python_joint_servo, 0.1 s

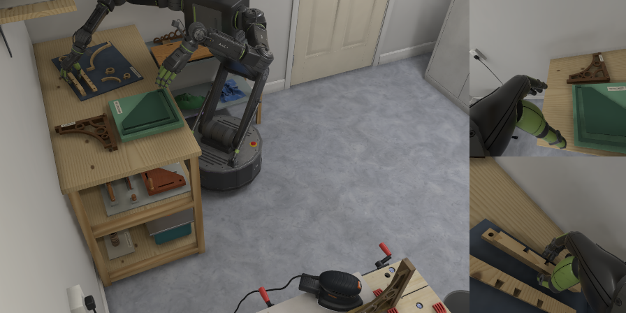R joints 92 73 -114 79 66 -39 48, 529 -541 35, 0 0 -100, 91 -41 0, 31, tips 15 24 124, 24 70 125, 6 70 125, -10 40 66, -21 39 60. L joints 88 38 -58 90 77 -82 45, 564 123 315, -6 -30 -95, -98 18 0, 96, tips 15 12 123, 21 -106 124, 4 -106 125, -13 -107 122, -28 -104 102. Torso joints 386. Base. Camera 1728 1132 1370, -61 -36 -71, -52 86 0
right.servo_j([1.602, 1.268, -1.989, 1.381, 1.159, -0.672, 0.829])
right.gripper.move(0.031)
right.move_thumb(0.015, 0.024, 0.124)
right.move_index(0.024, 0.070, 0.125)
right.move_middle(0.006, 0.070, 0.125)
right.move_ring(-0.010, 0.040, 0.066)
right.move_little(-0.021, 0.039, 0.060)
left.servo_j([1.544, 0.661, -1.015, 1.573, 1.335, -1.434, 0.781])
left.gripper.move(0.096)
left.move_thumb(0.015, 0.012, 0.123)
left.move_index(0.021, -0.106, 0.124)
left.move_middle(0.004, -0.106, 0.125)
left.move_ring(-0.013, -0.107, 0.122)
left.move_little(-0.028, -0.104, 0.102)
torso.move(0.386)
base.move(0.000, 0.000, 0.000)

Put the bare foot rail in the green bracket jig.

right.servo_j([1.601, 1.267, -1.989, 1.379, 1.160, -0.671, 0.829])
right.gripper.move(0.030)
right.move_thumb(0.015, 0.027, 0.124)
right.move_index(0.024, 0.067, 0.125)
right.move_middle(0.006, 0.068, 0.125)
right.move_ring(-0.010, 0.040, 0.065)
